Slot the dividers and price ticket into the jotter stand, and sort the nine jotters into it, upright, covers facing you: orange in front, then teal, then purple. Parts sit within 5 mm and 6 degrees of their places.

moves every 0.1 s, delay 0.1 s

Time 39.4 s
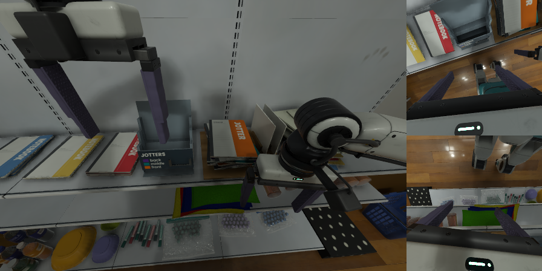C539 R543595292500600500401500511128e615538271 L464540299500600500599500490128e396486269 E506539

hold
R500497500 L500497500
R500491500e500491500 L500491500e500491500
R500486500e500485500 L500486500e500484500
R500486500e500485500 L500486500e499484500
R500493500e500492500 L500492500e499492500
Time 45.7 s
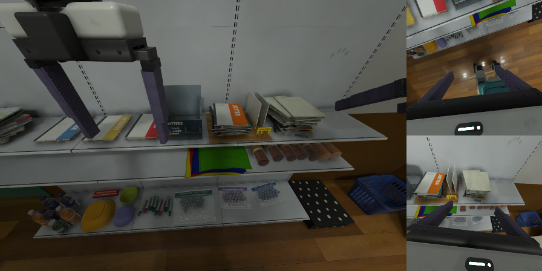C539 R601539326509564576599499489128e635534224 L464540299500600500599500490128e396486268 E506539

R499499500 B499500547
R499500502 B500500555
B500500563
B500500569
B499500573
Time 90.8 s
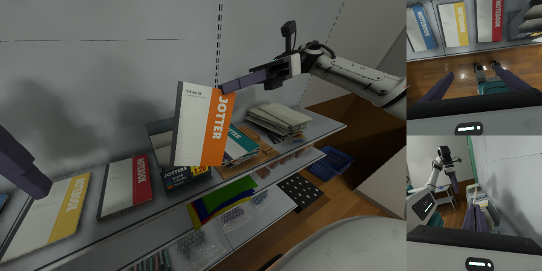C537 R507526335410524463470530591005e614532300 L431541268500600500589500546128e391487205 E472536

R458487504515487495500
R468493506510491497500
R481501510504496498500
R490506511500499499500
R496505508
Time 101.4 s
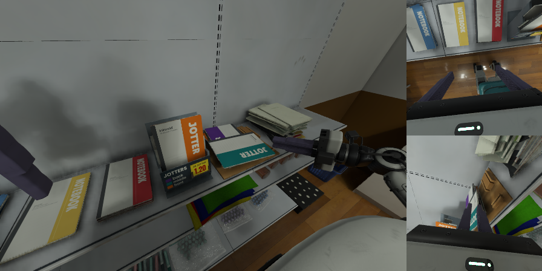C537 R566582351425521563523597495016e615586238 L431541268500600500589500547128e391487205 E472536

R506513499505510516500e509475479
R504510499503507511500e504487490
R502505499502504506500e502494496
R500501500501501503500
hold
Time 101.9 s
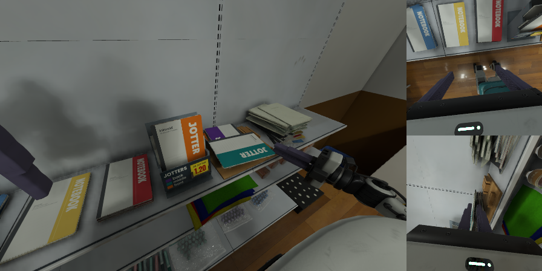C537 R568587350431500573500600500016e619575227 L431541268500600500589500547128e391487205 E472536

hold
hold
hold
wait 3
R493499499e502495500
R487499498e504492500
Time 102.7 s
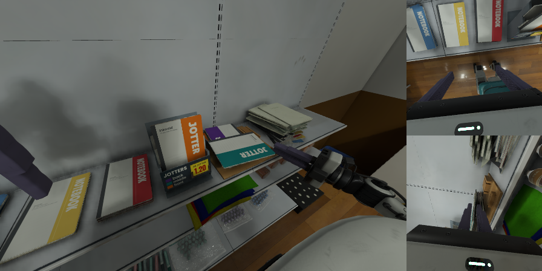C537 R568587351431500572500600500016e619575228 L431541268500600500589500546128e391487205 E472536

R485501497e505491500
R486501497500500500484e505492501
R492500498
hold
hold
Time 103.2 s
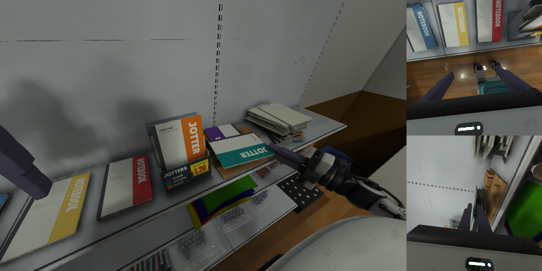C537 R562587349431500572500600500015e621572228 L431541268500600500589500547128e391487205 E472536

hold
hold
R500498500
R500489500e505490501
R499477499501499500500e509480502
R499464496505495499500e511475505
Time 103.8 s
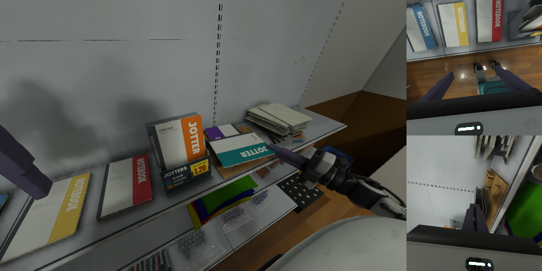C537 R562585349431500572500600500005e622570228 L431541268500600500589500547128e391487205 E472536

R499453494510490498500e510479508
R497444491515485497500
R493439489520482496500
R486439490522480495500
R479442491523480495500
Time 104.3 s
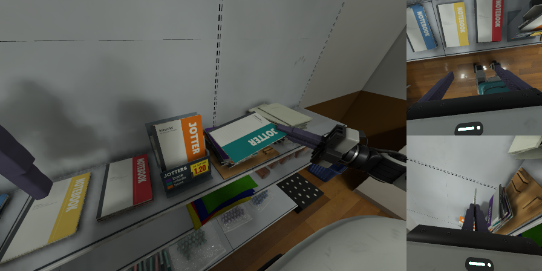C537 R560559345417492554504598521005e627559235 L431541268500600500589500547128e391487205 E472536

R470447493523480495500
R463450495523481494500
R459454497522481494500e499489560
R456458497522482494500
R455460499522483494500
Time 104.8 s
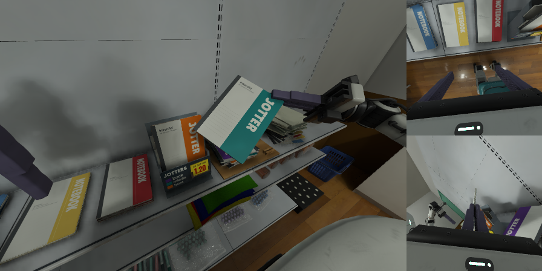C537 R543530342402489514499579561005e630555262 L431541268500600500589500547128e391487205 E472536

R455461499521483494500
R455462500520483493500
R454463502520484493500
R453465505520484494500
R452468507520484494500e450451546
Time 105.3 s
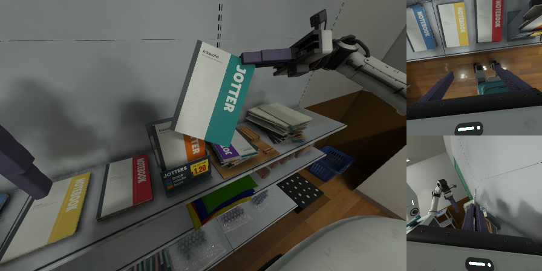C537 R519509342403505478483550585005e618535296 L431541268500600500589500547128e391487205 E472536

R451471508520485494500
R451473510520486494500
R455478510518488495500
R461482510515489496500
R471491510509493497500
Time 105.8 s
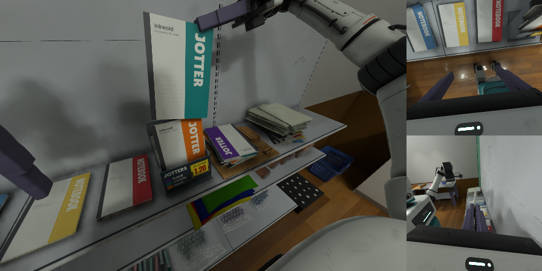C537 R493494346414529457462520590005e584510317 L431541268500600500589500547128e392487205 E472536

R481501509503496497500
R492505508499499498500
R498503504
R500501502
R500500500
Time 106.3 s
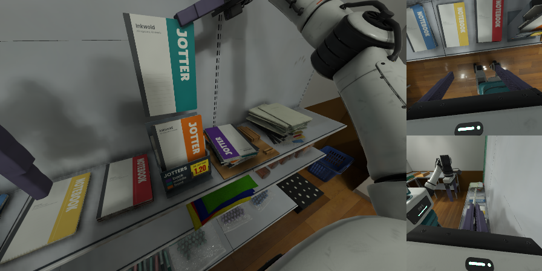C537 R484493350420537453456515588005e563504320 L431541268500600500589500546128e391487205 E472536

hold
hold
hold
hold
R500501500
R501508499
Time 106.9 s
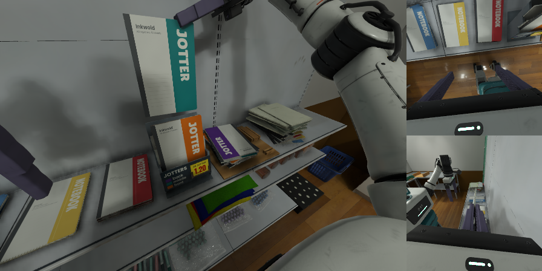C537 R484493350420537453456515588005e563504321 L431541268500600500589500547128e391487205 E472536

R502516498500500501500
R503521497
R503523496
R503524495
R502524496e517509499
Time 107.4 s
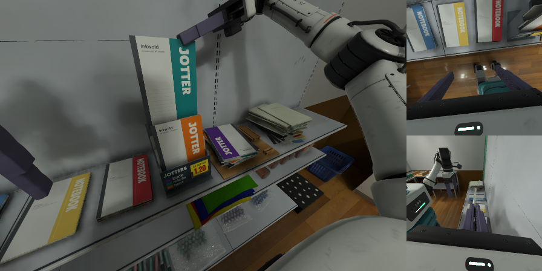C537 R485503349419536454456515588005e573510321 L431541268500600500589500547128e391487205 E472536

R501521500
R499518503
R499520501
R501522498
R502518497
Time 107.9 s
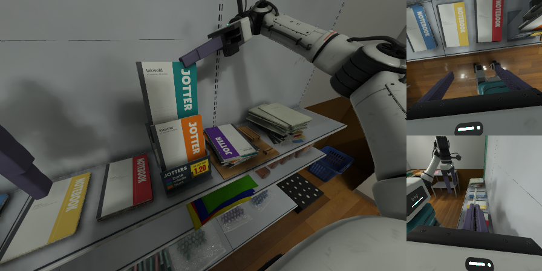C537 R485515348419536453456515588005e579514321 L431541268500600500589500547128e391487205 E472536

R502513498
R504507500
R504502502
R501501500501499498500
R496503497502499497500
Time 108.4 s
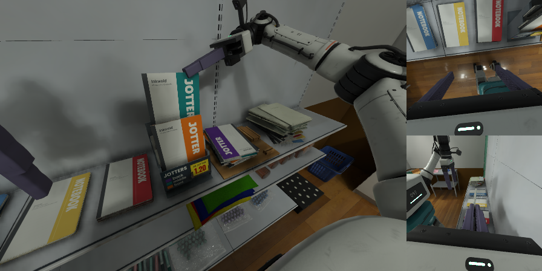C537 R487520348419536453456515588005e582518321 L431541268500600500589500547128e391487205 E472536

R493507495502500496500
R494511495502500497500
R498518495
R501526495
R503531494e514511498
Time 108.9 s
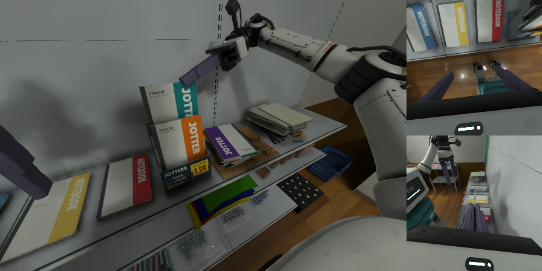C537 R485527345422542454456515588005e583518321 L431541268500600500589500547128e391487205 E472536

R503532494e513509497
R503525495
R502516497
R501507498
R500502499
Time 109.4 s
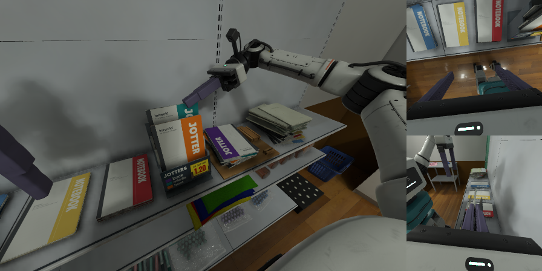C537 R486540343422541454456515588005e589523319 L431541268500600500589500547128e391487205 E472536

R500500500
hold
hold
hold
R500500500500500500510
R500500500500500500508
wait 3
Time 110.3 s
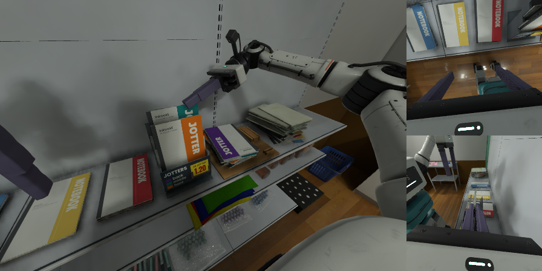C537 R486540343422542453456515588013e589523320 L431541268500600500589500547128e391487205 E472536

hold
R502495502500500500540
R505486505500501499540
R509482508497506497540
R512487511493514493540
R515494513491521490540
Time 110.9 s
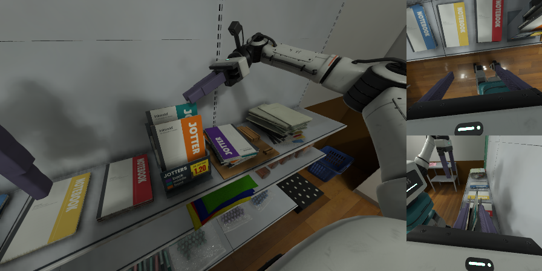C537 R488535345421542456459517590040e590522319 L431541268500600500589500547128e391487205 E472536

R517497513490525488540
R518501513489526487540
R518506512488526488540e520496484
R518512512488526488535e518496484
R518516511488526487500
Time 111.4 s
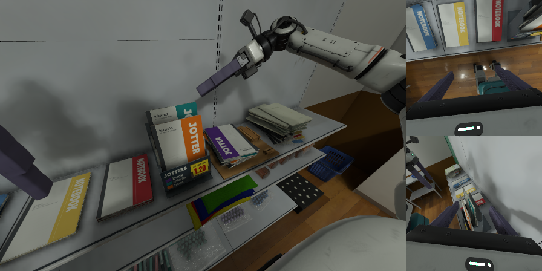C537 R497535352417554483507540591093e602519310 L431541268500600500589500547128e391487205 E472536

R518519509488526487500
R517522508488526487500
R517525508488526487500
R516526507488526487500
R516527507487527487500
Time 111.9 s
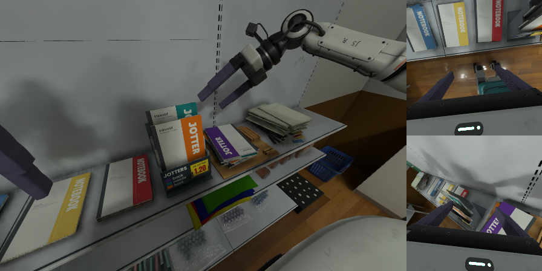C537 R507546357431572507558550564127e608519304 L431541268500600500589500547128e391487205 E472536

R516526507487527487500
R515526506488526487500
R514525506488526487500e488494509
R514525506488526487500
R514526507488526487500
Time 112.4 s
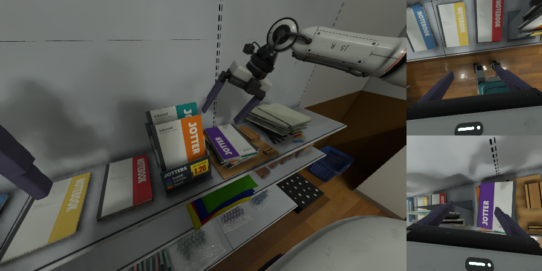C537 R515560360457589517590541515127e604515306 L431541268500600500589500546128e391487205 E472536

R514526506488526487500e478493514
R513526505488526487500e476496515
R513527506489526487500e474495515
R512527506489524488500e475501516
R510523504491520490500e479505514
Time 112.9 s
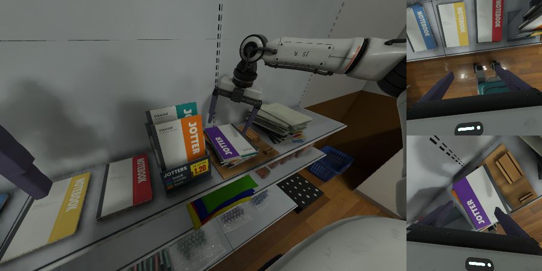C537 R523574364487599509591515462127e592511313 L431541268500600500589500547128e391487205 E472536

R508517502494515493500
R505509501497509496500
hold
hold
hold
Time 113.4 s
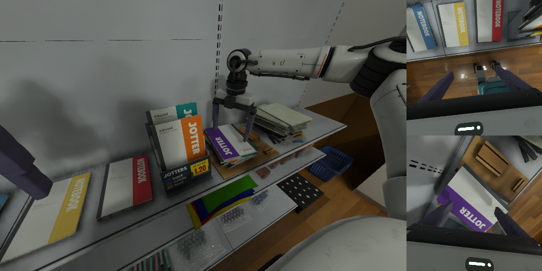C537 R526582365500600500580500440127e585512318 L431541268500600500589500547128e391487205 E472536

R501505500500502500500
R503511500500504500500
R503513500
R502511500500501500500
R500509500
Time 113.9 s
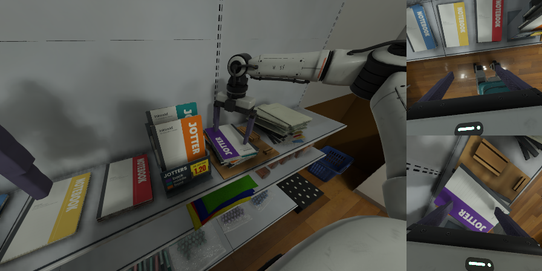C537 R527586365500600500578500437127e586514318 L431541268500600500589500547128e391487205 E472536

R500507499
R501504498500496500500
R503504496499490500500
R506504494499481500500
R508504492500475500500
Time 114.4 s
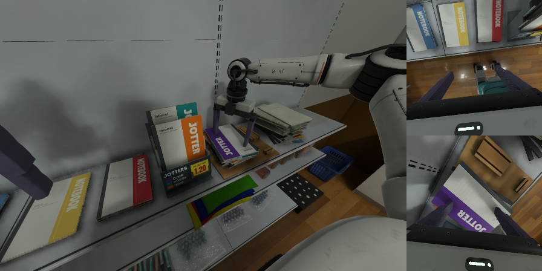C537 R527588364500600500582500442127e587515318 L431541268500600500589500547128e391487205 E472536

R508504491500472500500
R508504491500470500500e510502495
R507504491500470500500
R507504490500470500500
R507504490499470499500
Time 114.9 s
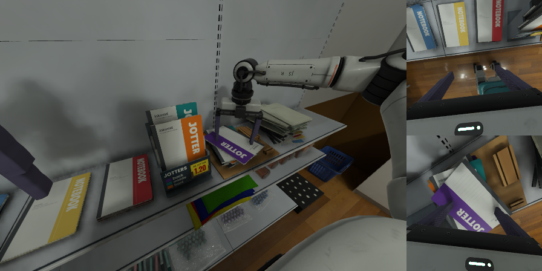C537 R531588360500600501599501489127e592516316 L431541268500600500589500547128e391487205 E472536

R506503489499470499500
R505504488499469500500
R504504488500469500500
R503503488500470499500
R503503488499470499500e506500496
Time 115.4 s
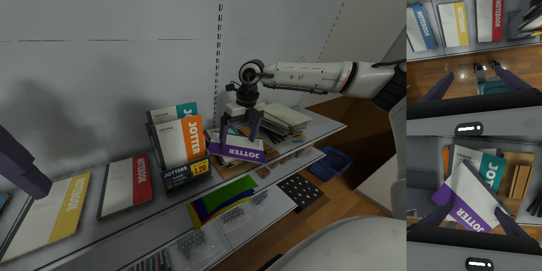C537 R533588354499600501590500543127e597519314 L431541268500600500589500547128e391487205 E472536

R503504488499471500500
R503503488500473500500
R503503491500479499500
R502503494499486499500
hold
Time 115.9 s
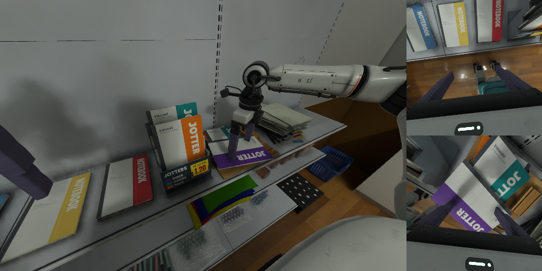C537 R534588348500600501560500580127e600520312 L431541268500600500589500547128e391487205 E472536

hold
R501503499500499500500
hold
hold
R502496500499501501460
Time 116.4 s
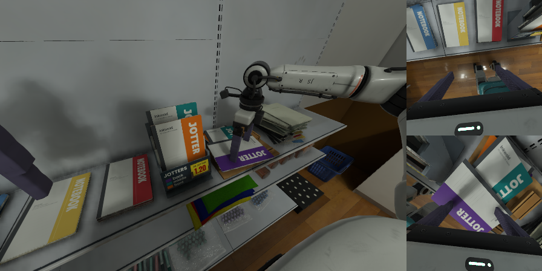C537 R534588348500600501555500583127e601521311 L431541268500600500589500547128e391487205 E472536

R505488500499503504460
R511484501500508511460
R518485502499514517460
R521487503499517521460
R521489503499518522460
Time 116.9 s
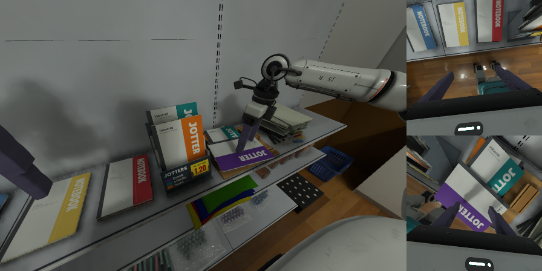C537 R539582348484599501564510576079e610526304 L431541268500600500589500547128e391487205 E472536

R520491502499518522460
R520494502499518522477
R520497502499518522500
R519499502498518523500e512542460
R518502502498518523500e507543459
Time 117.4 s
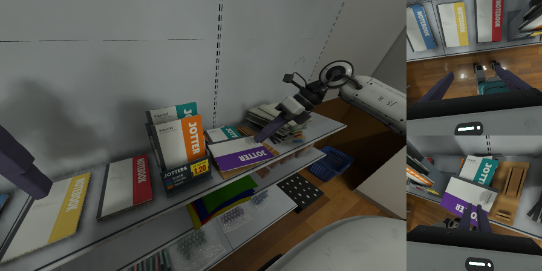C537 R550578349446584511575541551016e625547283 L431541268500600500589500547128e391487205 E472536

R517504502499518522500e502542458
R517505501499518522500e497540457
R515505500499518523500e492538459
R514506500499517523500e488537458
R512507500499517522500
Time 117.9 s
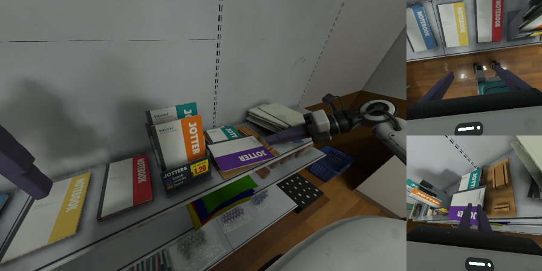C537 R560580350423555533563574525016e625570259 L431541268500600500589500546128e391487205 E472536

R510507499498518522500e487521457
R509508498498518523500e490509454
R508509498499518523500e489504456
R506508498499517522500e494492459
R503508497499516521500e504475467
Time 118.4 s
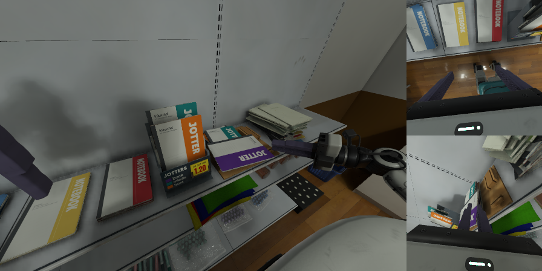C537 R565584349422522558531595506016e618580236 L431541268500600500589500547128e391487205 E472536

R503509497499516519500e508470476
R504509499498513515500e505480486
R503506499499508510500e503489494
R502502500500504505500
R500500500
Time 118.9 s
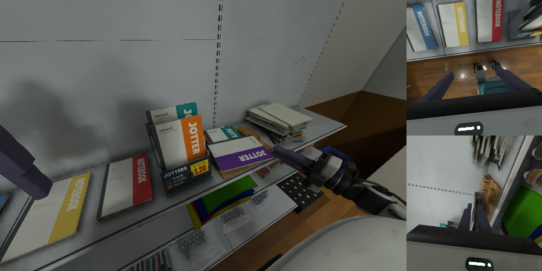C537 R567588348435500576501600500016e620570224 L431541268500600500589500547128e391487205 E472536

hold
hold
R494500499
R487500498
R484500497e501498501
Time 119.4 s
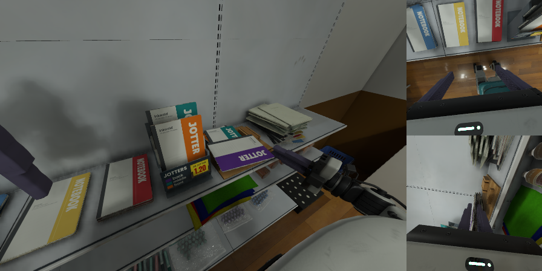C537 R566588348436500577500600500016e620570224 L431541268500600500589500547128e391487205 E472536

R486500498500500500484e502497501
R492500499e501499501
hold
hold
hold
